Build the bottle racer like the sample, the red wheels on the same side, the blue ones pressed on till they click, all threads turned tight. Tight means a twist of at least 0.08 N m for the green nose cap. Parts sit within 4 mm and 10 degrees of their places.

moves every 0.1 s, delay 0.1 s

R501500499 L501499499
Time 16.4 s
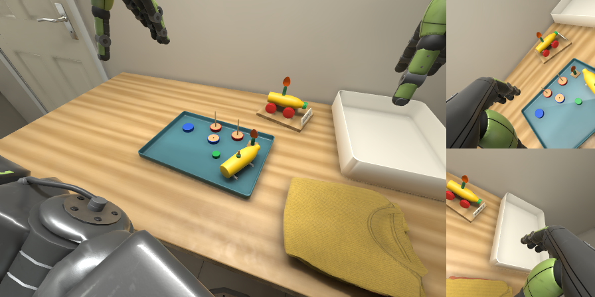C544 R562527311500600499559500581096t515488623i521606624m504606625r487607622l472604602e596500235 L463524338500600501441501419096t515512623i521394624m504394625r487393622l472396602e395520289

hold
R501499500 Li501500500r500511501l500502501
Li502500500m501500500r500542494l502524507
L501499500i502500500m502500500r502563467l506554496
Lr503549448l507560468
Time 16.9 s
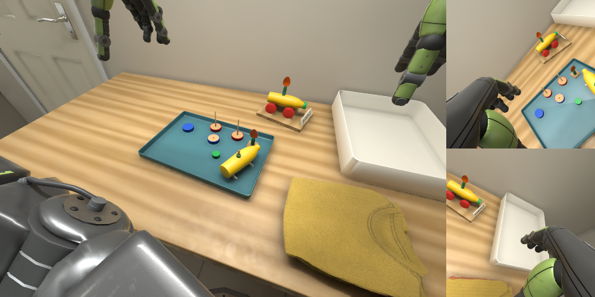C544 R562527311500600499559500581096t515488623i521606624m504606625r487607622l472604602e596500235 L463524338500600501441501419096t515512623i523395624m505394625r487425619l473413608e395520289

Ll505536455
Ll501509466
Ll500499485
Lr500499495
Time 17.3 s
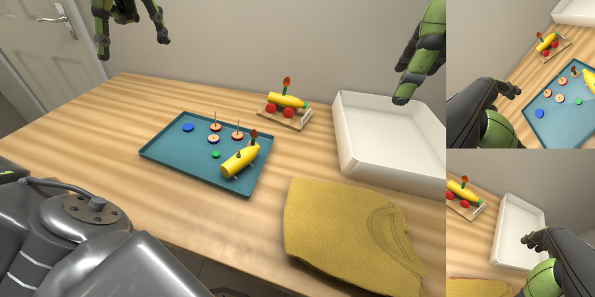C544 R562527311500600499559500581096t515488623i521606624m504606625r487607622l472604602e596500235 L463524338500600501441501419096t515512623i523394624m506394625r490461571l479462563e395520289

Ll500500497
Ri501500500r500489501l500498501
Ri502500500m501500500r500458494l502476507
Rm502500500r502437467l506446496
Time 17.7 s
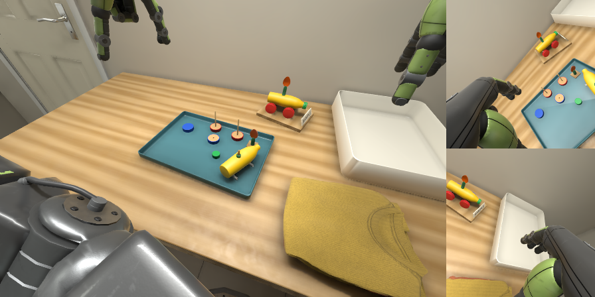C544 R562527311500600499559500581096t515488623i522605624m504606625r487598623l472602604e596500235 L463524338500600501441501419096t515512623i523394624m506394625r490460566l478461560e395520289

Rm502500500r503451448l507440467
Ri501500500l505464455
Rl501491466
Rl500501485
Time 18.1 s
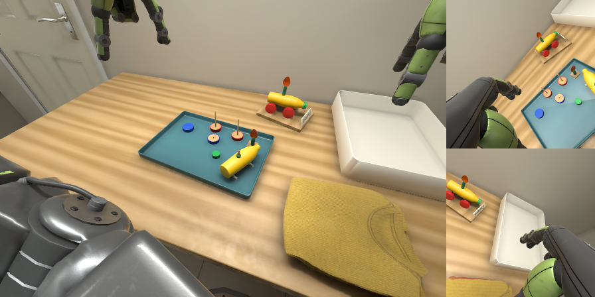C544 R562527311500600499559500581096t515488623i523605624m506606625r490539572l479537569e596500235 L463524338500600501441501419096t515512623i523394624m506394625r490460566l478461559e395520289

Rr500501495
R501498499 L501497500
R501493499r500500498e500493500 L501493500e500494500
R501486499r500500499e500486500 L501486499e499487500
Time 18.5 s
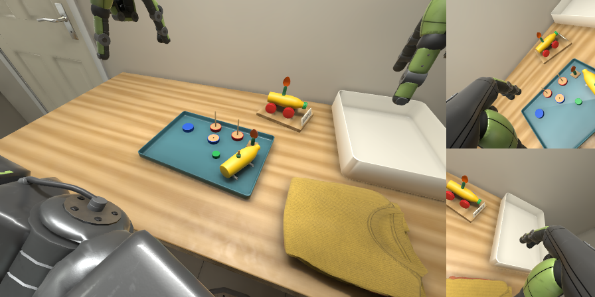C544 R562527311500600499559501581096t515488623i524605624m506606625r490540567l479539560e596500235 L463523338500600501441501419096t515512623i523394624m506394625r490460566l478461559e395520289

R501480500e500480501 L501480499e500481500
R501476500e499478501 L502475499e501477500
R501473500e498477500 L501472500e502475500
R501476499e498478500 L501475500e501478500
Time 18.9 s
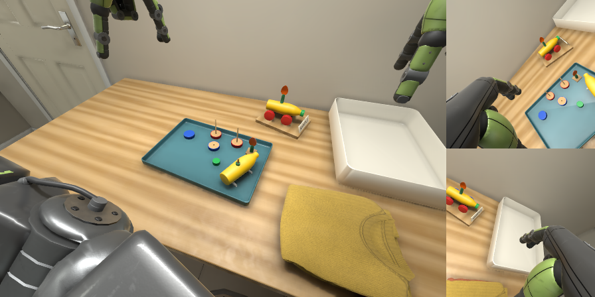C544 R562526311500600500559500581096t515488623i524605624m506606625r490540566l479539560e596501235 L463522338500600501441501419096t515512623i523394624m506394625r490460566l478461559e395520289

R501479499e499480500 L501479499e500480500
R501480499e500480501 L501480499e500481500
R501479500e500479501 L501479500e500480501
R501480500e500479501 L501479500e499480501
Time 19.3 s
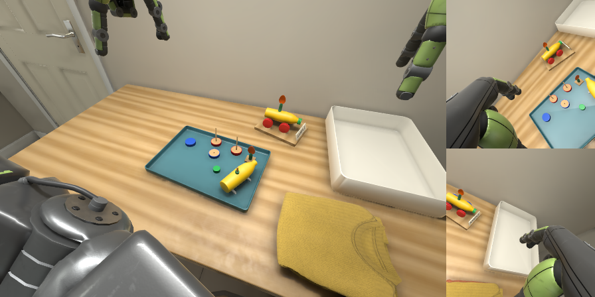C544 R562525311500600499559500581096t515488623i524605624m506606625r490540566l479539560e596499235 L463522338500600501441501419096t515512623i523394624m506394625r490460566l478461559e396518289

R501479499e500479500 L501478499e500480501
R501479499e500479500 L501479499e500481501
R501478499e499479500 L501478499e500480500
R501480499e500480500 L501479499e500480500
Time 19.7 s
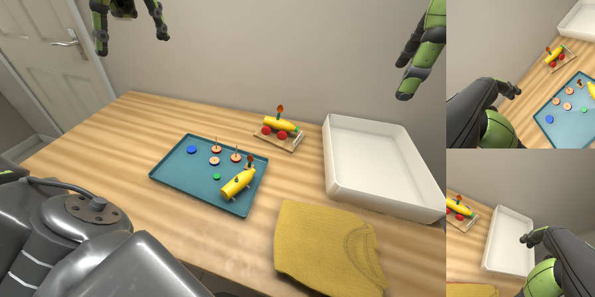C544 R562526311500600499559500581096t515488623i524605624m506606625r490540566l479539560e596500235 L463522338500600501441501419096t515512623i523394624m506394625r490460566l478461559e395520289

R501480499e500480501 L501479499e500480500
R501482499e501480501 L501482499e499482501
R501486499e502482500 L501486499e498487502
hold
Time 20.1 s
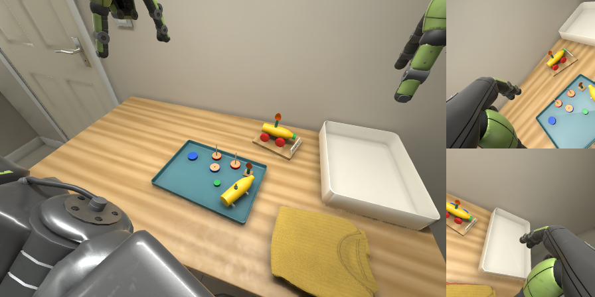C544 R562527311500600499559500581096t515488623i524605624m506606625r490540566l479539560e596500235 L463523338500600501441501419096t515512623i523394624m506394625r490460566l478461559e395520289

hold
hold
hold
hold
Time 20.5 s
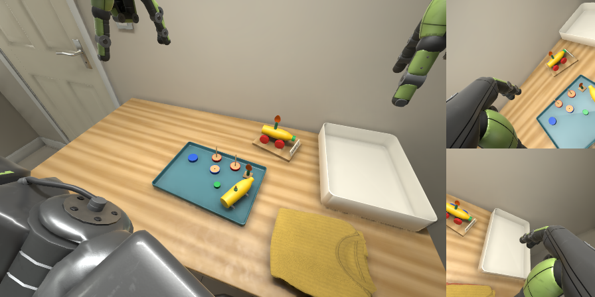C544 R562527311500600499559501581096t515488623i524605624m506606625r490540566l479539560e596500235 L463524338500600501441501419096t515512623i523394624m506394625r490460566l478461559e395520289

L501498499
B499504500
B496513500
B493524500
R495498501 B491534500
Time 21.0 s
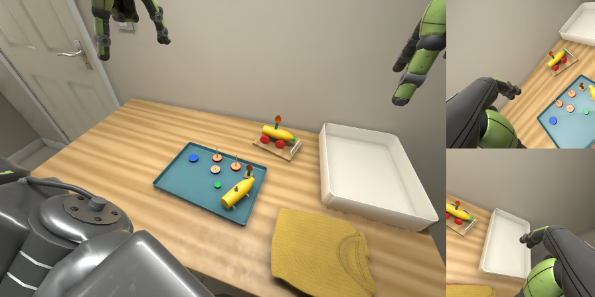C544 R561527312499600500559501581096t515488623i524605624m506606625r490540566l479539560e593500236 L463523338500600501441501419096t515512623i523394624m506394625r490460566l478461559e391520290

B489543500
B487549500
B485552501
B485553501
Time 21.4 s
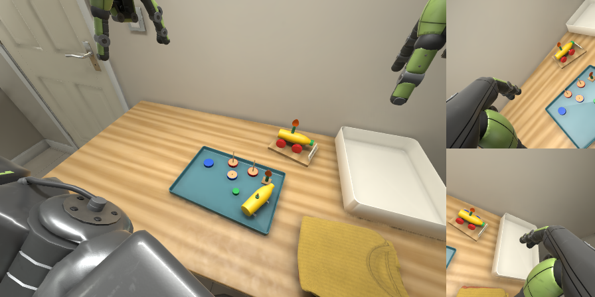C544 R561527312500600499559501581096t515488623i524605624m506606625r490540566l479539560e596500235 L463524338500600501441501419096t515512623i523394624m506394625r490460566l478461559e394520289

B486552500
B487549500
B488544500
B490536500
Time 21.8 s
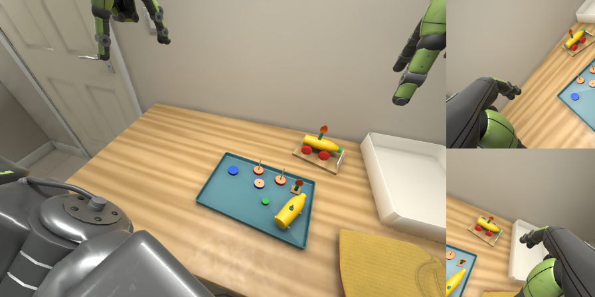C544 R562527311500600499559500581096t515488623i524605624m506606625r490540566l479539560e597500235 L463524338501600501441501419096t515512623i523394624m506394625r490460566l478461559e396520289

B493527500
B495516500
hold
hold
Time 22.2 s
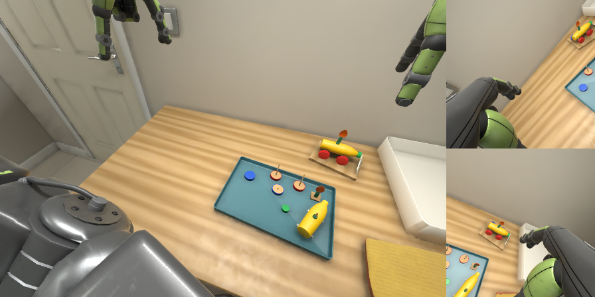C544 R563527311500600499559500581096t515488623i524605624m506606625r490540566l479539560e599500234 L464524337501600501441501419096t515512623i523394624m506394625r490460566l478461559e397519288

hold
hold
hold
hold
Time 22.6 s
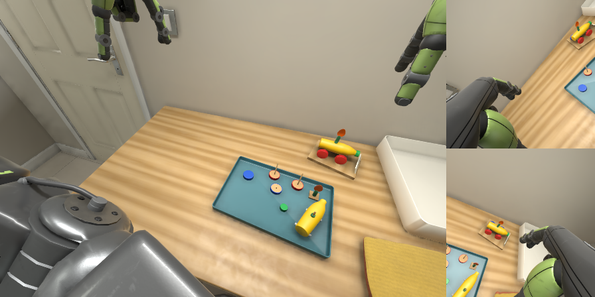C544 R562527311499600500559501581096t515488623i524605624m506606625r490540566l479539560e596500235 L463523338500600501441501419096t515512623i523394624m506394625r490460566l478461559e394520289

hold
hold
hold
hold
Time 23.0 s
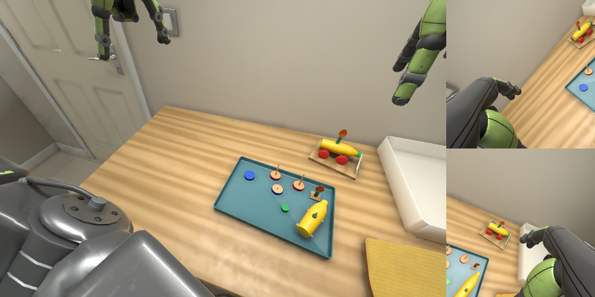C544 R562527311500600499559500581096t515488623i524605624m506606625r490540566l479539560e597500235 L463524338500600501441501419096t515512623i523394624m506394625r490460566l478461559e395520289

hold
L499500501
L498503504499502498500
L498507508498504497500
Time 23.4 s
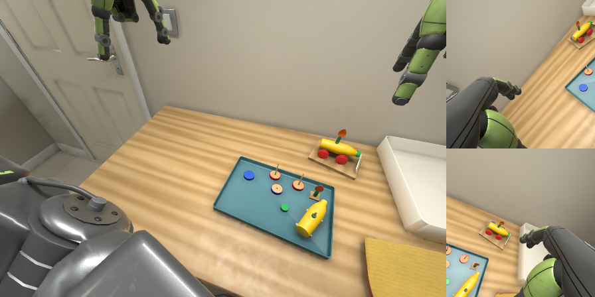C544 R562527311500600499559501581096t515488623i524605624m506606625r490540566l479539560e596500235 L463524338500600501441501419096t515512623i523394624m506394625r490460566l478461559e395520289

L498511513497505496500e497515510
L498515517496507495500e497519512
L499521521496509494500e499525518
L502527524495511494500e501531523
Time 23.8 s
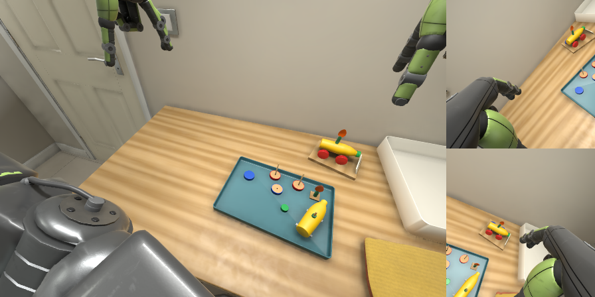C544 R562527311500600499559500581096t515488623i524605624m506606625r490540566l479539560e596500235 L462530345508600495433502425096t515512623i523394624m506394625r490460566l478461559e393530296

L507532526495513493500e504533526
L514537527496515493500e508536529
L522541527497516493500e513538532
L531544525497518493500e519536533
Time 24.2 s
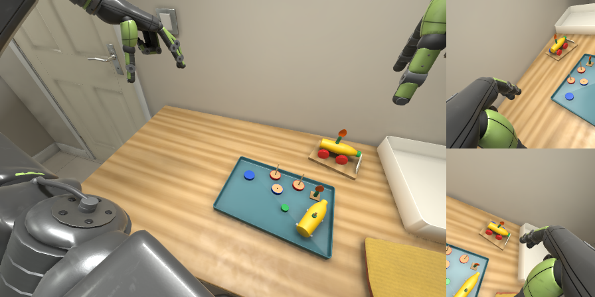C544 R562527311500600499559500581096t515488623i524605624m506606625r490540566l479539560e596500235 L465543355516598487422504438096t515512623i523394624m506394625r490460566l478461559e395541305

L540546521498520494500e525535534
Re499499500 L548548516499522495500e531531534
L556547510501523496500e536526533
L561544504503524497500e541521532
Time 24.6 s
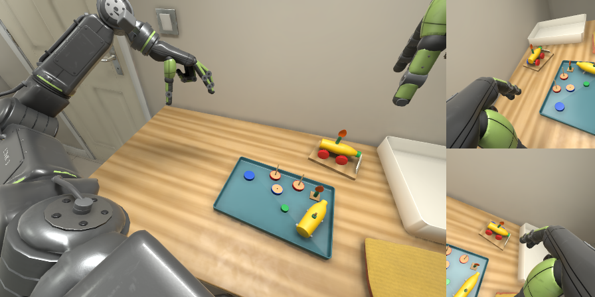C544 R562527311500600499559501581096t515488623i524605624m506606625r490540566l479539560e596500234 L484566365519595477406511468096t515512623i523394624m506394625r490460566l478461559e410559324

L564543497504525498500e545519529
L564538491506525499500e547512526
L563535487507524500500e548508522
L560531484508523500500e549504519
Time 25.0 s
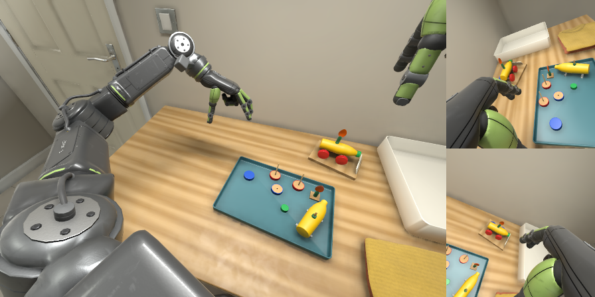C544 R562527311500600499559501581096t515488623i524605624m506606625r490540566l479539560e596500234 L511584365512597477401514506096t515512623i523394624m506394625r490460566l478461559e431565336

L554527481509522500500e546500515
L547523481510520501500e542497511
L541519482510519501500e539494508
L534516484509516501500e533494505
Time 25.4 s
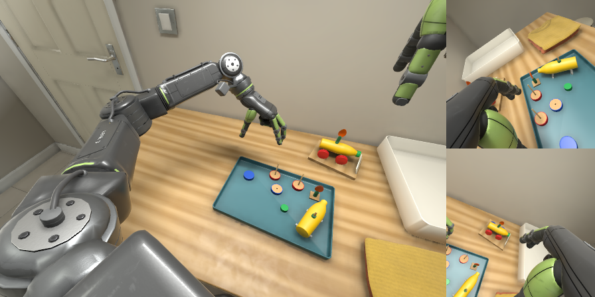C544 R562527311500600499559501581096t515488623i524605624m506606625r490540566l479539560e595499234 L532595359505599486407510536096t515512623i523394624m506394625r490460566l478461559e445565341

L528512486508513501500e528494503
L521509488507511501500e524495502
L514505491505508501500e518497501
L508503495503505501500e511498500
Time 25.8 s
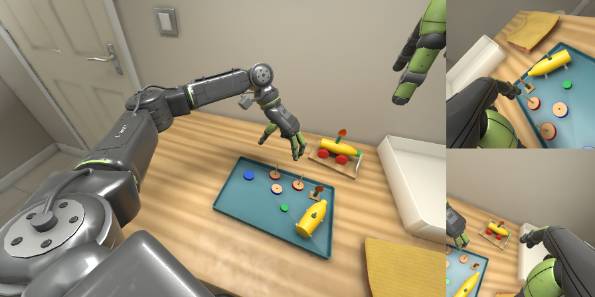C544 R561527311500600499559501581096t515488623i524605624m506606625r490540566l479539560e595499234 L545602354500600498418501557096t515512623i523394624m506394625r490460566l478461559e460562343

L504501497e506499500
Le502499500
hold
hold
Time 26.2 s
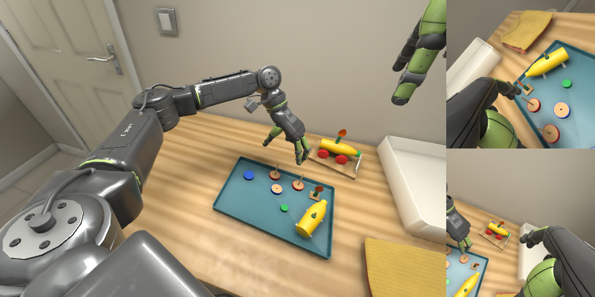C544 R561527311500600499559501581096t515488623i524605624m506606625r490540566l479539560e595499234 L547603354500600500420500559096t515512623i523394624m506394625r490460566l478461559e461561343

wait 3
L500498497
hold
hold
L500508499t500498501i500503501m500502500
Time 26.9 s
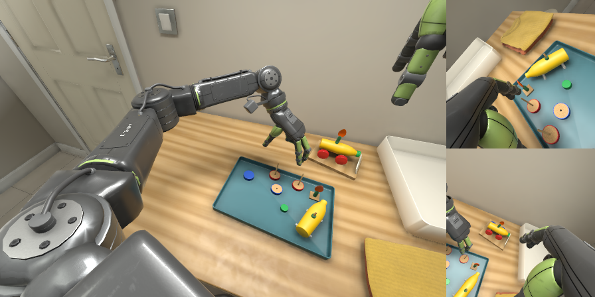C544 R561527311500600499559501581096t515488623i524605624m506606625r490540566l479539560e595499234 L547603353500600500420500559096t515512623i523394624m506394625r490460566l478461559e461561343

L499517499t500488501i500515501m500512500
L499522499501500499500t500489501
L499520499t500487500i501511500m500512500
L500512499t500488500i501510500m500512500
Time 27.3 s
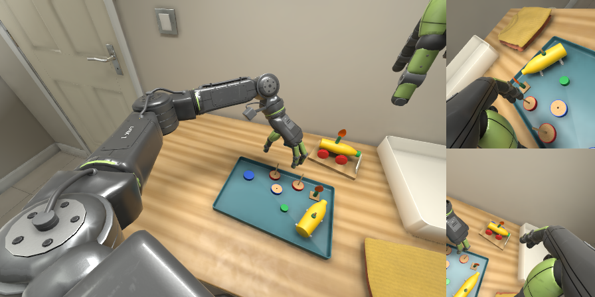C544 R561527311500600499559501581096t515488623i524605624m506606625r490540566l479539560e595499234 L546610353501600500419500559079t515501624i523409626m506405625r490460566l478461559e460566343

Lt500487500i500511500m500512500
Lt500493500i500509500m500512500
Lt500496500m500505500
Lt500497500m500504500
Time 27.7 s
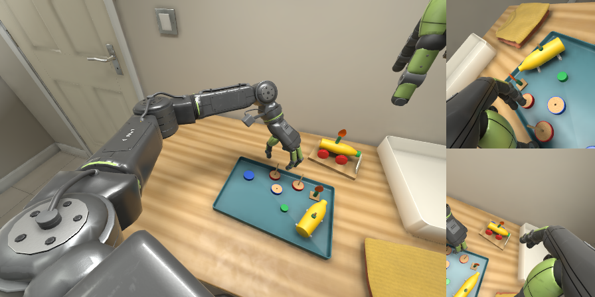C544 R561527311500600499559501581096t515488623i524605624m506606625r490540566l479539560e595499234 L546612353501600501419500559054t515489624i524420626m506419625r490460566l478461559e460566343

Lt500496500
L500501498t500494499i499504499m500504499
L500507499t500498500i500501500m501500500
L500517500i500499500
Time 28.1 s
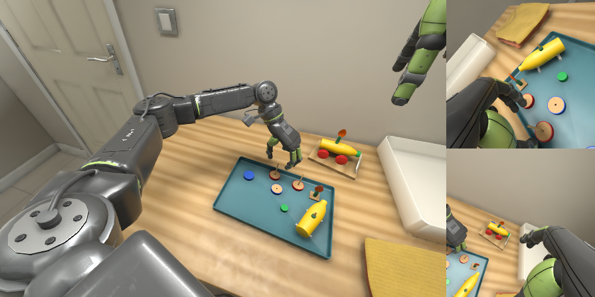C544 R561527311500600499559501581096t515488623i524605624m506606625r490540566l479539560e595499234 L546613353501600501419500559046t515484624i524423625m506423625r490460566l478461559e460566343

L500527501500500501500
L500531501e505511498
L500529500
L500522499
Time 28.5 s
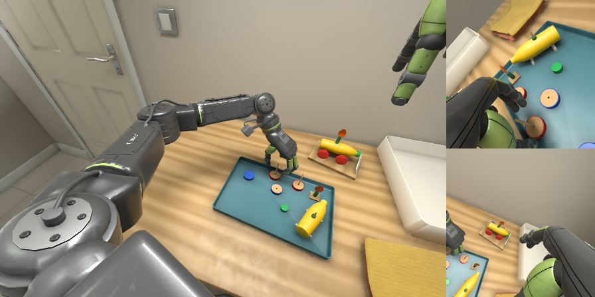C544 R561527311500600499559501581096t515488623i524605624m506606625r490540566l479539560e595499234 L546623354500600500419500559047t515484624i524422625m507422625r490460566l478461559e461571342

L500514499
L500506499
L500502499
hold
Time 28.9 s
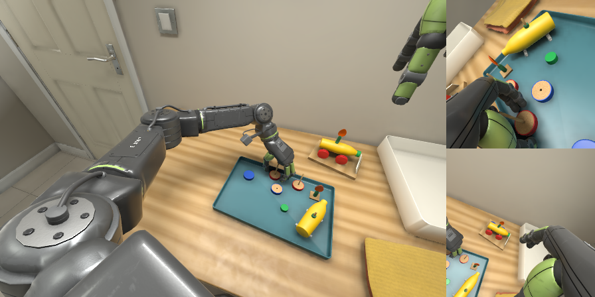C544 R561527311500600499559501581096t515488623i524605624m506606625r490540566l479539560e595499234 L546631354500600500419500559047t515484624i524422625m507422625r490460566l478461559e462574341

hold
L500500499499501500500t500495500i500505500m500505500
L500501499
L500501499t500495500i500505500m500505500
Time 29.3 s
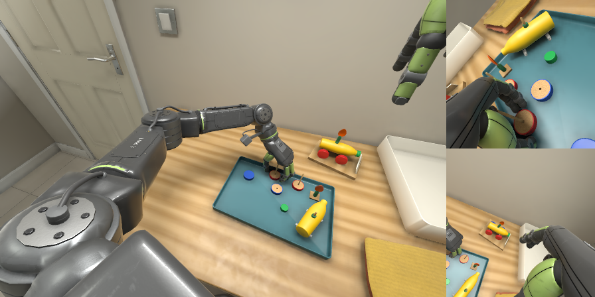C544 R561527311500600499559501581096t515488623i524605624m506606625r490540566l479539560e595499234 L546631355500600499420500560042t515482624i524425626m507425625r490460566l478461559e462574341

Lt500496500i500505500m500505500
Lt500496500i500505500m500505500
Lt500501500i500505500m500502500
L500494499t500496499i500502499m499502499
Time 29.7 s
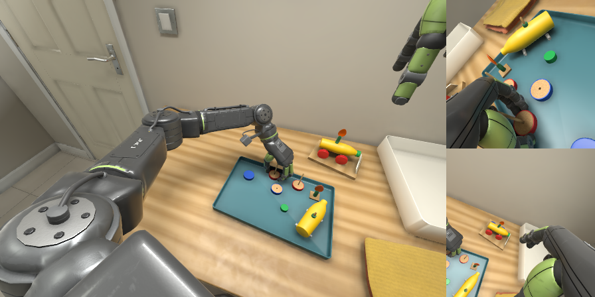C544 R561527311500600499559501581096t515488623i524605624m506606625r490540566l479539560e595499234 L546631355500600499420500560034t515479625i524431626m507429626r490460566l478461559e463574341

L499488499t501487497i499505498m499505498r500500498l501499498
L499477497t502479495i499507498m499508497r500500497
L497468493i499508498r500500497l501499497
L492465485t501482496i499509498m500509497r500500497
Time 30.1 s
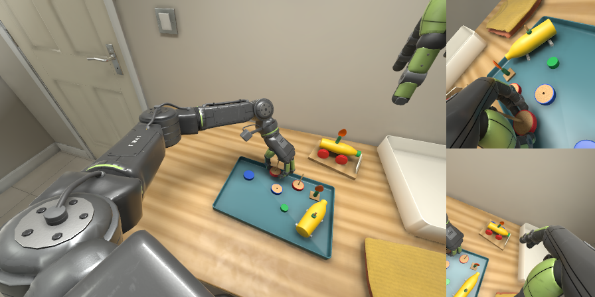C544 R561527311500600499559501581096t515488623i524605624m506606625r490540566l479539560e595499234 L546625354500600499420500560031t515477624i524431625m506430625r490460564l479460557e461572341

L486469477t501483496r500500497l500500498e477484502
L481484468501499500500r500500497l500500498
L478501463t501481495i499510498m500510497r500500497l500500498
L480519466t501479495r500499497l500499498
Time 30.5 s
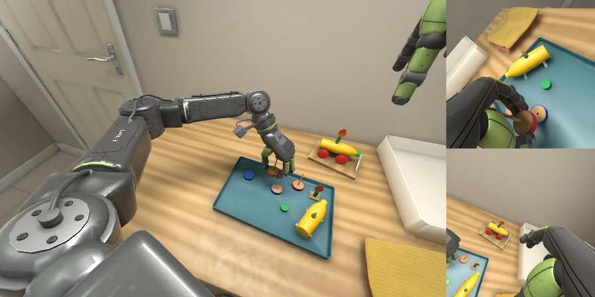C544 R561527311500600499559501581096t515488623i524605624m506606625r490540566l479539560e595499235 L538616341500600501419499559031t515477624i524431625m506430625r490460560l479460554e448567341

L485529473l500499498
L491528482r500499498l500499498
L495520490
L498509496
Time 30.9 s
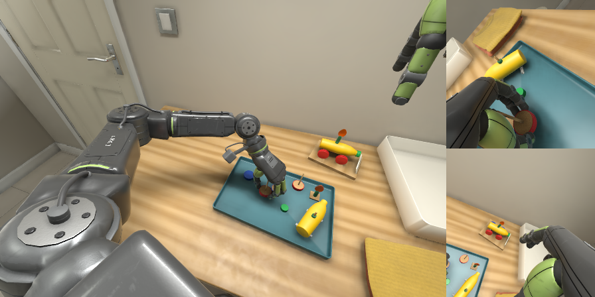C544 R561527311500600499559501581096t515488623i524605624m506606625r490540566l479539560e596499235 L534627333500600501419500559031t515476624i524431625m506430625r490459557l478459552e444571340

L499502498t502480494r499499499l500499499
hold
hold
L502502499t502485496i498508498m500508497r500499500
L503505498t500495499i499503499m500503499
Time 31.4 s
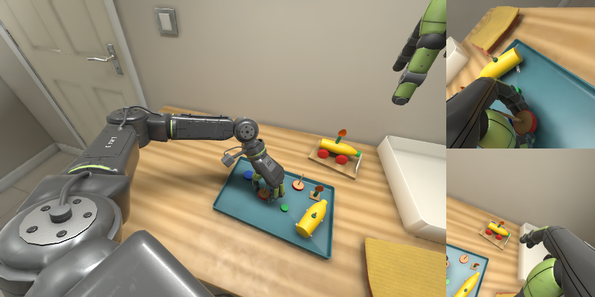C544 R561527311500600499559501581096t515488623i524605624m506606625r490540566l479539560e595499235 L534628333500600501419500559031t515476624i524431625m506430625r490458556l478458551e443572339

L502506497t500501500i500499500m500499500r500501500
L501505498r500501500
L501503499m500499500
hold
